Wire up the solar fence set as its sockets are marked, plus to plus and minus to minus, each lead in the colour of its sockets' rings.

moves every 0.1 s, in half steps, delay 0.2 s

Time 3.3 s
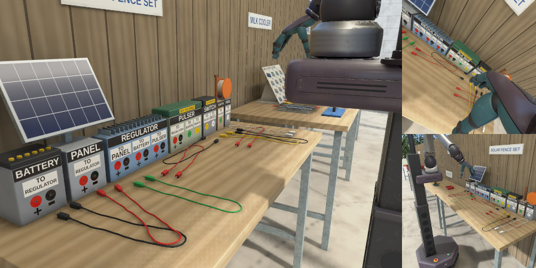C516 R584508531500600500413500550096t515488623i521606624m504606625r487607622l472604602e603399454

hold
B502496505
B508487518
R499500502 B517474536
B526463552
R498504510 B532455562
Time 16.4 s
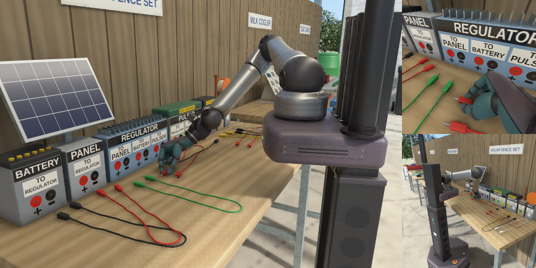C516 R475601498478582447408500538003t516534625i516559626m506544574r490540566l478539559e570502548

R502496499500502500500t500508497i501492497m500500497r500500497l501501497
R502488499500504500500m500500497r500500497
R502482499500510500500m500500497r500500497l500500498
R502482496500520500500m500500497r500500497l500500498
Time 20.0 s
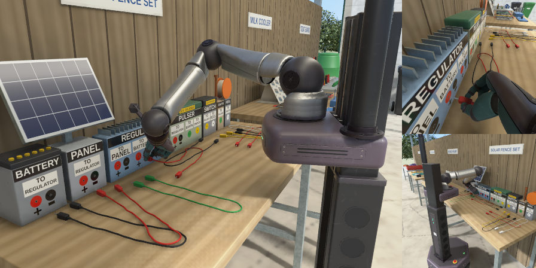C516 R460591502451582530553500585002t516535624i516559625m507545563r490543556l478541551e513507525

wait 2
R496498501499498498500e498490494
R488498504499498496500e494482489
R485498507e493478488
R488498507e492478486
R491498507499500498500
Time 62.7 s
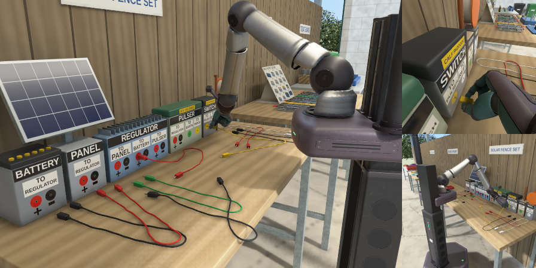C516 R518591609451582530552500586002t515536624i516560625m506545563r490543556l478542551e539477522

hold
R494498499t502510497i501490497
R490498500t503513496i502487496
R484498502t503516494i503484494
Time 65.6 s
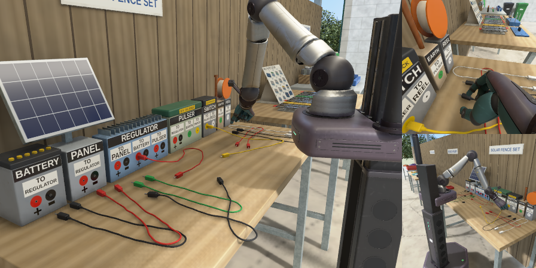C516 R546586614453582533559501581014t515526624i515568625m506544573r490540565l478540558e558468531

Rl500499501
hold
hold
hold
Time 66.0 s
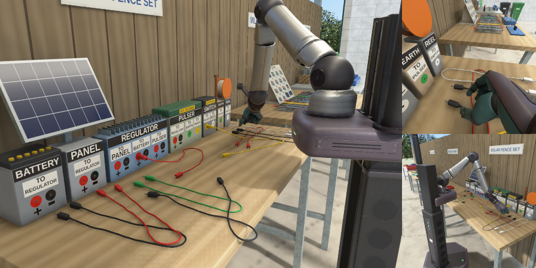C516 R555589617454582535560500580014t515526624i515568625m506544574r490540566l479540559e564470536

hold
R491504507500502500500
R478512517
R462526530500504500500
R458540534
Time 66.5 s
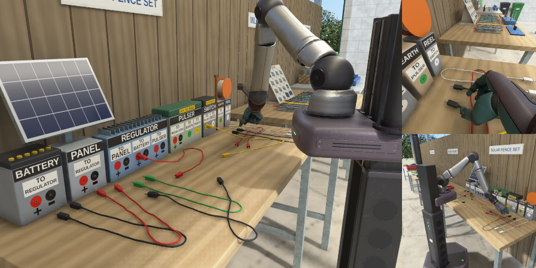C516 R555590617454582535561500580014t515526624i515568625m506544574r490540566l479539560e563471536

R466550525
R480550513
R495538504
R500524500
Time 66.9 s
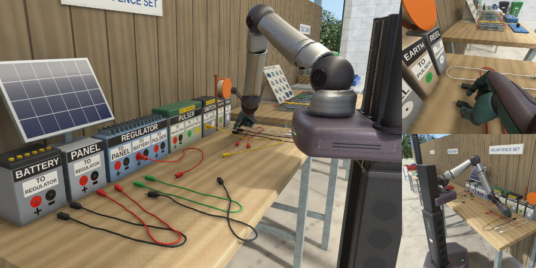C516 R548596622455582535562500579014t515526624i515568625m506544574r490540566l479539560e556479538

hold
hold
hold
Rt500505500i500495500
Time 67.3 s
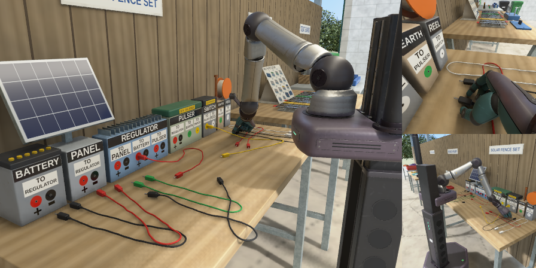C516 R548601623455582535562500578014t515526624i515568625m506544574r490540566l479539560e555483540

hold
Rt500505500i501494500
Rt500504500i501494500
Rt499504500i500494500
Rt499505500i500494500
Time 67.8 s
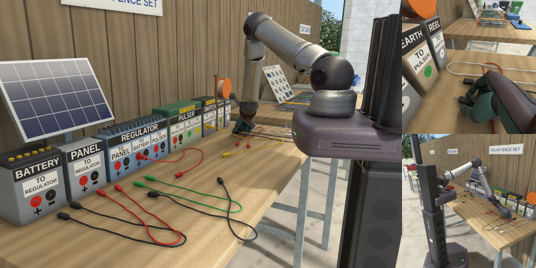C516 R548601623455582535562500578008t516531624i515563626m506544574r490540566l479539560e555483540

Rt499502499i500498499
Rt500509497i501491497m500500499r500500499l500500499
Rt501516494i503484493m500500497r500500497l501500497
Rt501515495i503486495
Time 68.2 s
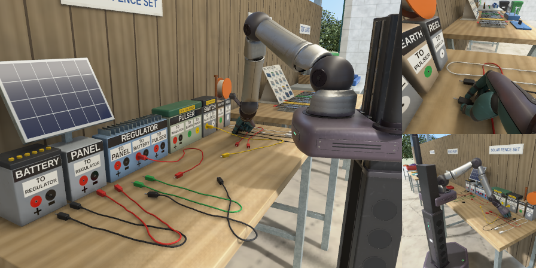C516 R548601623455582535562500578004t516532625i516559626m506544574r490540566l479539560e555483540

R502490499t500508497i501492497m500500497r500500497l501501497
R503478498m500500497r500500497l501501497
R507456492m500500497r500500497
R516436485500496500500t501509498m500500497r500500497l500500498
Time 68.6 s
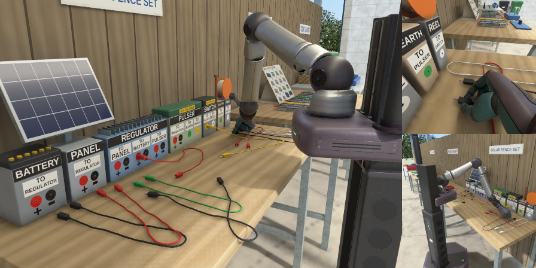C516 R548601623455582535562500578002t516534624i517557625m506544571r490540563l479539557e555483540

R519436482500494500500
R516456488500494500500m500500497r500501497l500500498
hold
Rm500500497l500501498
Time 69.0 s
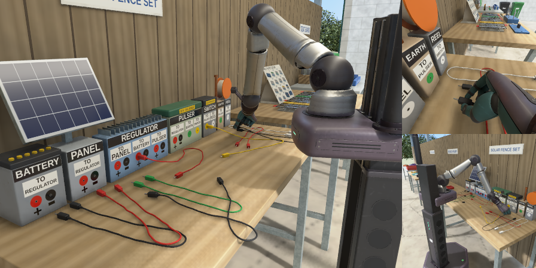C516 R549593622454582535561500579003t515533624i516558625m507544567r490540560l479540554e558475537

Rm500500497r499501498
hold
R505494496500498500500
R514472489500484500500m500501499r500502499l500501500
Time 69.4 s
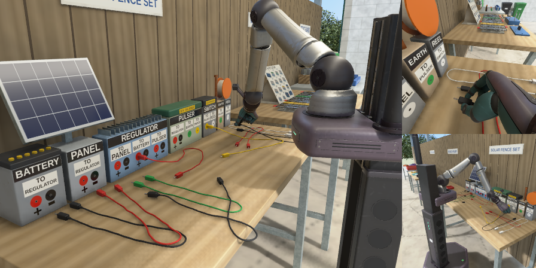C516 R550591621454582534560500580003t515533624i516558625m507544564r490541557l479540552e560473537

R527446479500468500500
R538426470501456502500
R543420464501452502500t501511497i502490497
R541424455501450502500t501513496i502488496
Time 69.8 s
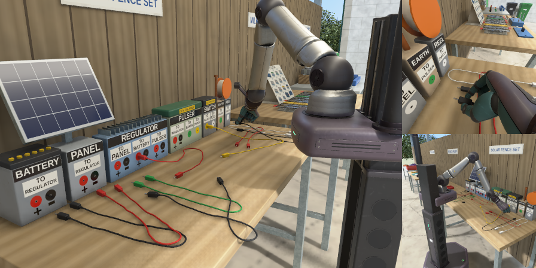C516 R551589620453582532556500583003t515533624i516558625m507545562r490543556l478541551e568469537

R540434445500450500500t502514495i503486494
R539446433498450501500t502516494i503483493
R535458426500450500500t502518494i503482493
R531470427501454502500t502519493i502481492e664506459
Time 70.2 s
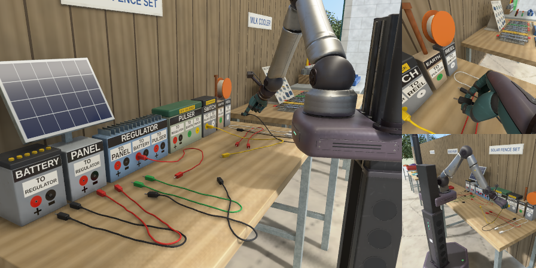C516 R558575612445582516528500596002t516534624i516558625m507545562r490543556l478542551e596459535

R526480430501458502500e638516462
R523488433501460502500e599512464
R522494431501462502500e555500469
R521498427500460500500e510484474
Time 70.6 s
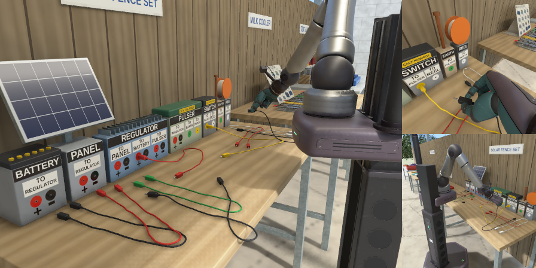C516 R564569600443582501501500600002t516534624i516558625m507545562r490543556l478542551e623458528

R521502420498456501500t502513496i503486495e477474480
R523504413497452500500t502511497i502488496e456470486
R525504409497450500500t502513496i502487495e450472491
R526504410499450498500t502515495i502485494e451478496
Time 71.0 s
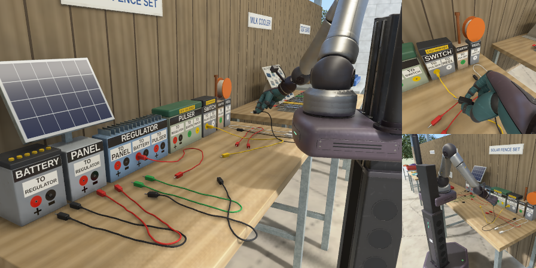C516 R568568588444582488479499598002t516534624i516558625m507545562r490543556l478542551e628456523

R524508412500450500500t502517494i503483493e453486505
R523514413500450500500t502519493i503481492e456496512
R518526417500450500500e458506528
R513538420500452500500e461518538
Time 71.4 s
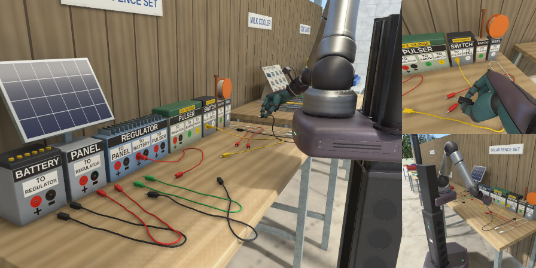C516 R572569572450582472452500588002t516534624i516557625m507545562r490543556l478542551e620452522

R507554428500454500500e474534551
R502568435500456500500t502516495i503484494e491548556
R497590441500468500500t501510497i502490496e511564562
R494606444t501508498i501492498e528578567
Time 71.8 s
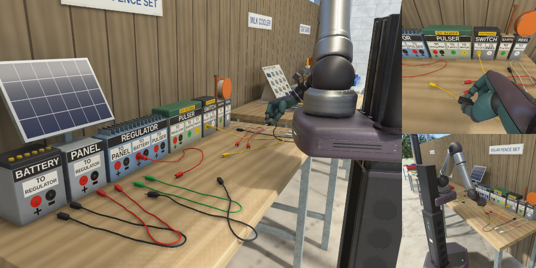C516 R575574559458582461431500573002t516534624i516557625m507545562r490543556l478542551e614454527

R494606454e533582563
R495594468t501509497i501490497e519576556
R498566484t501511497i502488496e501556540
R499542493t501509497i502489496e488536527
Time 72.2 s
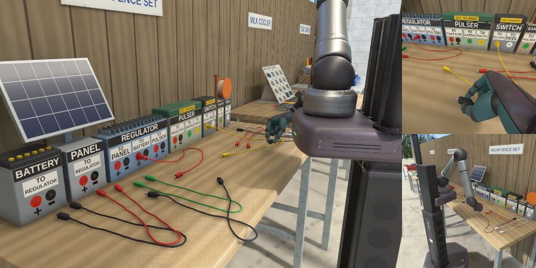C516 R575592548465582454420500560003t516534624i516558626m507545562r490543556l478542551e617466538

Rt501508498i501491497
hold
hold
hold
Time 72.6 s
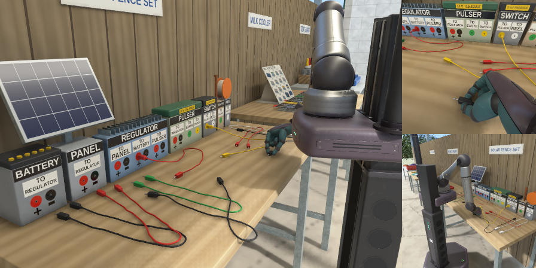C516 R575601546465582454420500560003t516534624i516558625m507545562r490543556l478542551e617474544

hold
hold
R499500498
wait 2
R499498498t501505499i501495499
R499496498t500501500i500499500
R499494498t500498500i500502500
R499492498t500496500i499503500
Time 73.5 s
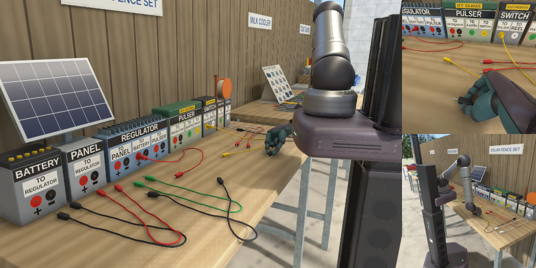C516 R574601546466582454420500560003t516533624i516558626m507545562r490543556l478542551e617474544

R500490500t500492499i499509499m500500502r500499502l500499501
R500486500t500494500m500500504r500498504l501498503
R501476502t500497500i500505500m500499508r500497505l501498505
R504464505500502500500m500499504r500499506l500500504
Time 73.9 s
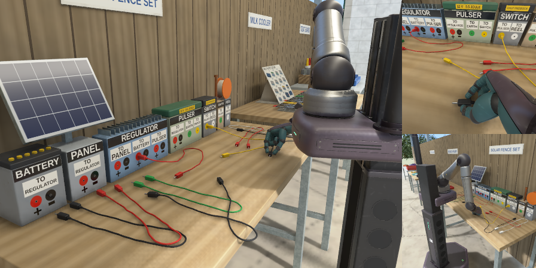C516 R574600546466582454420500560008t515530625i515561626m507545562r490543556l478542551e616473544

R512446518500510500500t500501500m500498505r500500504l500500502
R521436537500520500500m499499504r500501503l500500502
R522438557500532500500m499500505r500500502
R516452572500542500500m500500502r500500502l500500502e505466468
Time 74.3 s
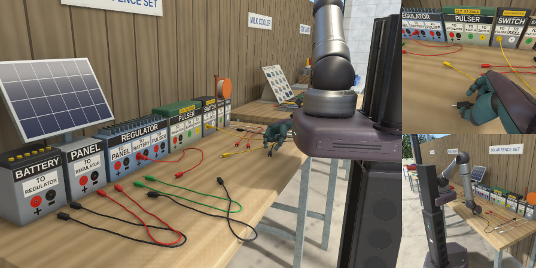C516 R575596547465582454420500560015t515526624i515568626m507544569r490541562l478540556e615468541

R505468580500546500500m500501502e507480479
R497480587500548500500r500499501e504490489
R487490587500548500500l501500501e498496497
R484494586500548500500e494500502
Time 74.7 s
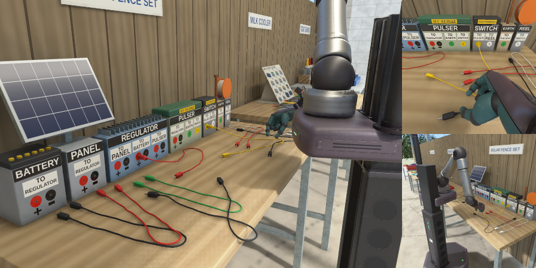C516 R578586559456582463436500577014t515526624i515568626m506543574r490541565l478540558e615462535

R482496586500548500500l501499501e492502503
R482496586500548500500
R482498586500550500500
R479496586500550500500
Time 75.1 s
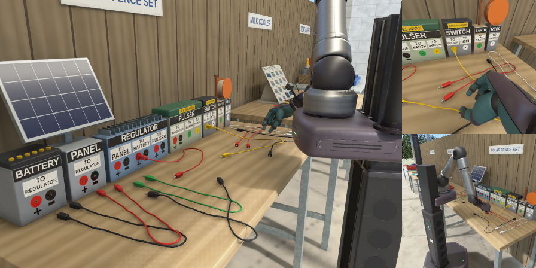C516 R576585573448582475457500590015t515526624i515568626m506544574r490540566l479540559e614461535

R480498585500548500500
R479496586502548499500
R479498586502548499500
R479498586502548499500
